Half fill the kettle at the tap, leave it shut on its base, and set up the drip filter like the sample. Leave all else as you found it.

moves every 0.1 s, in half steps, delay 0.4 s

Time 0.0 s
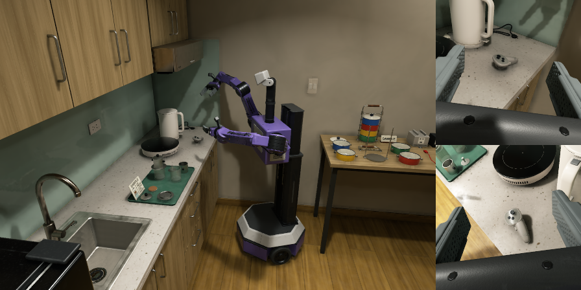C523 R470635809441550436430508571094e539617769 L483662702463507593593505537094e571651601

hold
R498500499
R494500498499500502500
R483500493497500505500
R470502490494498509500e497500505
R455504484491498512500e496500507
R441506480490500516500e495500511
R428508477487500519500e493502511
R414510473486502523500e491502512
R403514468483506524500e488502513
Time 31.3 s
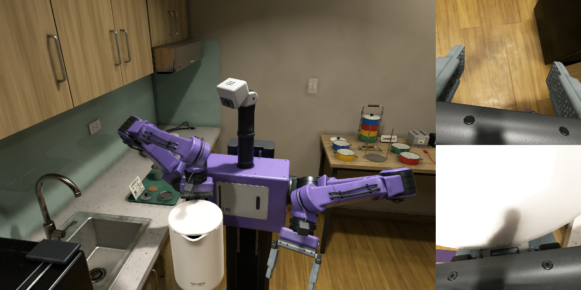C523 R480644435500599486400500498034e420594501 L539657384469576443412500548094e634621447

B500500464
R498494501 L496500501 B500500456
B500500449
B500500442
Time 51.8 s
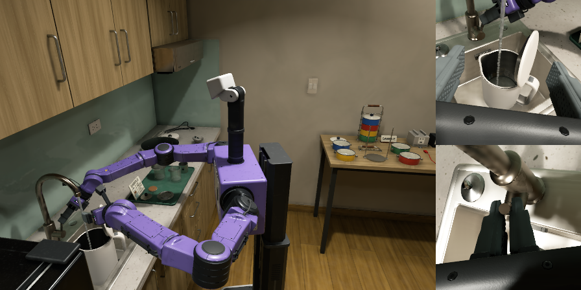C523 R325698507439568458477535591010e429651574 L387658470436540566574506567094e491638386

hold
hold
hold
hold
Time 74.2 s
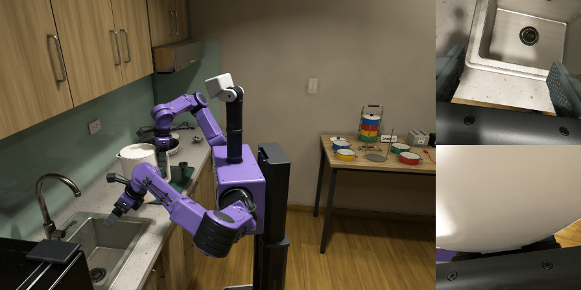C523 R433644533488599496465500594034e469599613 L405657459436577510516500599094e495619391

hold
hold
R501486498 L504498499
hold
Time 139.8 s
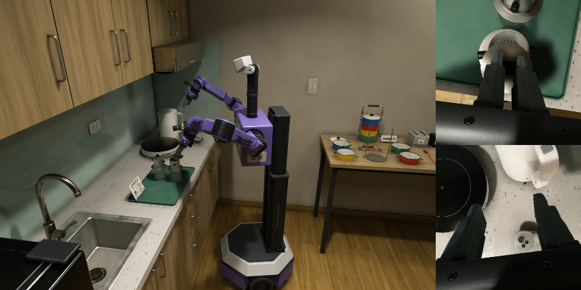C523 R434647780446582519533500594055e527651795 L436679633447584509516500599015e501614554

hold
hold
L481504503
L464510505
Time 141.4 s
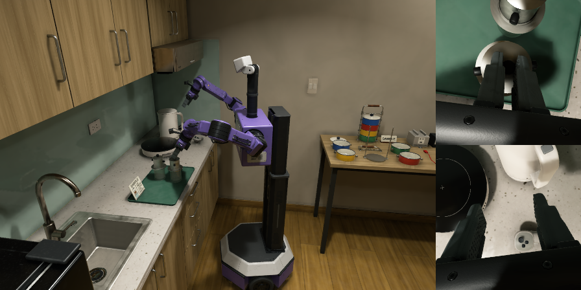C523 R434647780446582519533500594055e527651795 L430683633447584508516500599015e497616557

hold
L500500500
hold
L506484500
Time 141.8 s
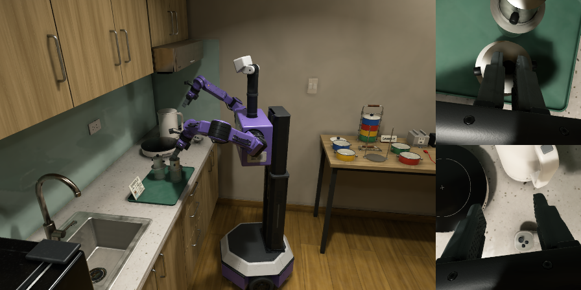C523 R434647780446582519533500594055e527651795 L430683633447584508516500599041e497616557

L513466497
L524438496
L535416493
L543400493
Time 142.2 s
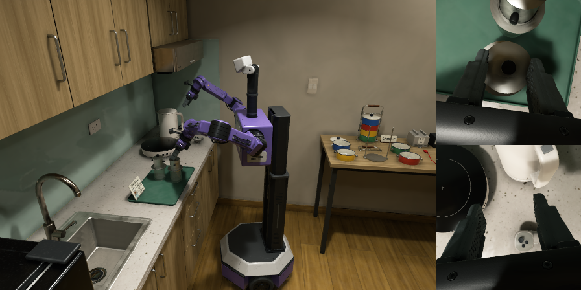C523 R434647780446582519533500594055e527651795 L430683633447584508516500599045e497616557

L550390493
L550390493
L550396493
L543410493
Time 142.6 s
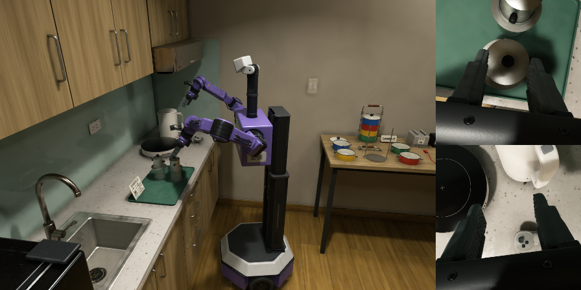C523 R434647780446582519533500594055e527651795 L434672633447584509516500599045e503613555

L535426495
L522450495
hold
L504488499
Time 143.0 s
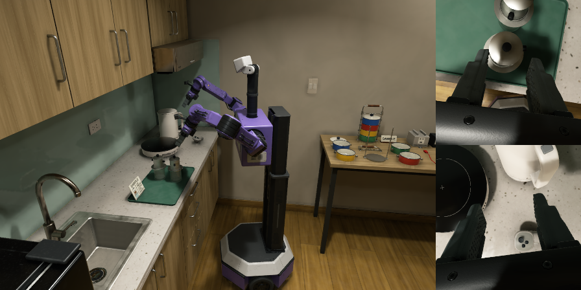C523 R434647780446582519533500594055e527651795 L442656632447584509516500599045e510608552

hold
hold
hold
hold
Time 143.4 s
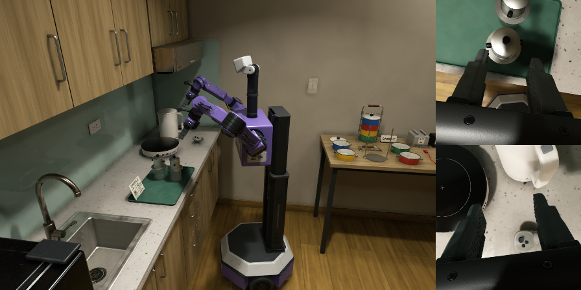C523 R434647780446582519533500594055e527651795 L444650631447584509516500599045e513607552

hold
hold
hold
hold
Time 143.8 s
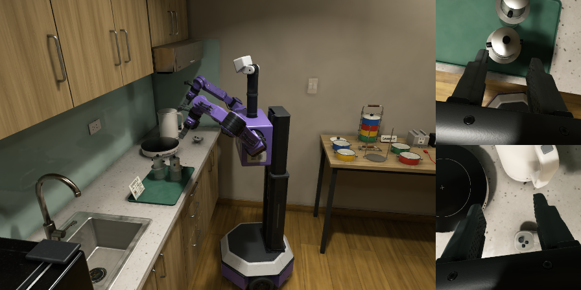C523 R434647780446582519533500594055e527651795 L445650631447584508516500599045e513607552

hold
hold
hold
hold
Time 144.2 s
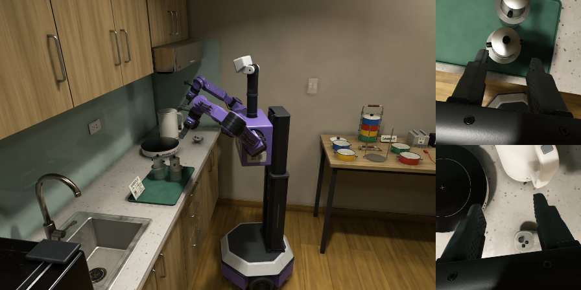C523 R434647780446582519533500594055e527651795 L445650631447584508516500599045e513607552

hold
hold
hold
hold
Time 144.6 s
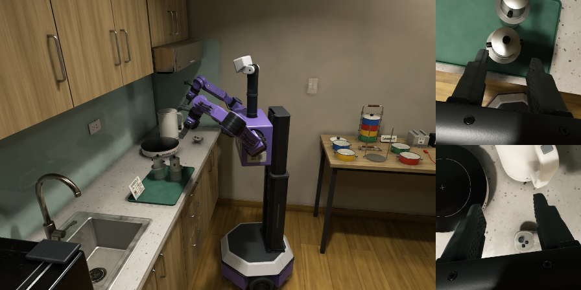C523 R434647780446582519533500594055e527651795 L445650631447584508516500599045e513607552

hold
hold
hold
hold
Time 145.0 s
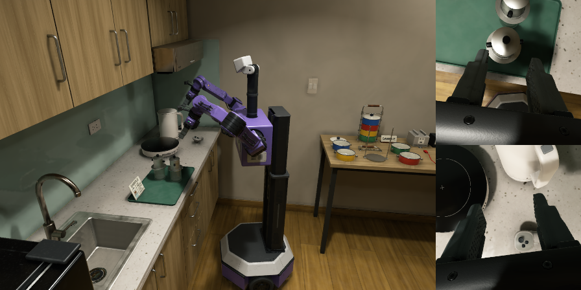C523 R434647780446582519533500594055e527651795 L445650631447584508516500599045e513607552

hold
hold
hold
hold
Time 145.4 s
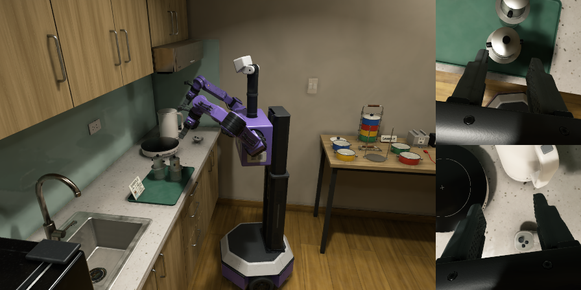C523 R434647780446582519533500594055e527651795 L445650631447584508516500599045e513607552

hold
hold
hold
hold
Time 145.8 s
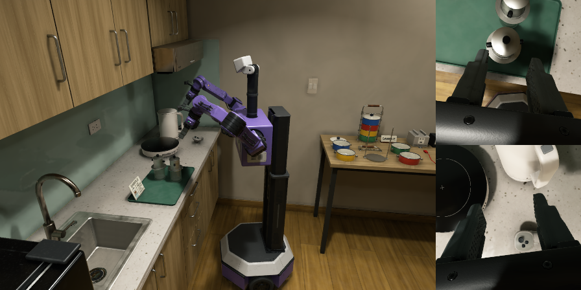C523 R434647780446582519533500594055e527651795 L445650631447584508516500599045e513607552

hold
hold
hold
hold
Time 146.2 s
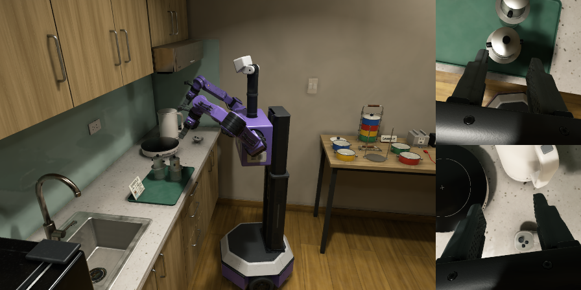C523 R434647780446582519533500594055e527651795 L445650631447584508516500599045e513607552

hold
hold
hold
hold
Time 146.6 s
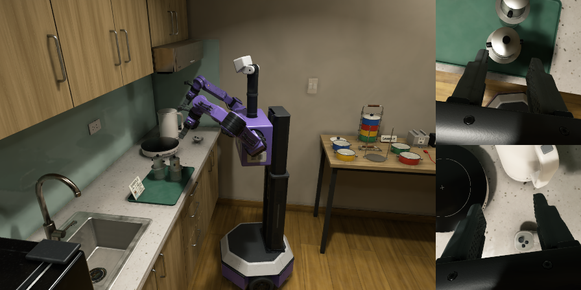C523 R434647780446582519533500594055e527651795 L445650631447584508516500599045e513607552

hold
hold
hold
hold
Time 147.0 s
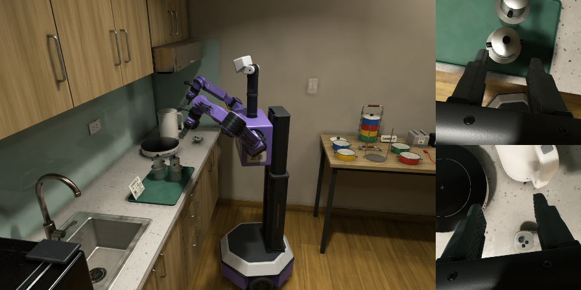C523 R434647780446582519533500594055e527651795 L445650631447584508516500599045e513607552

hold
hold
hold
hold
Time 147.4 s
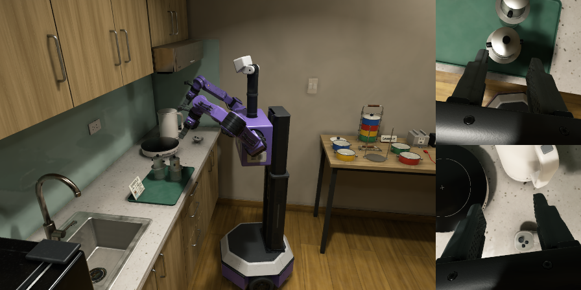C523 R434647780446582519533500594055e527651795 L445650631447584508516500599045e513607552

done
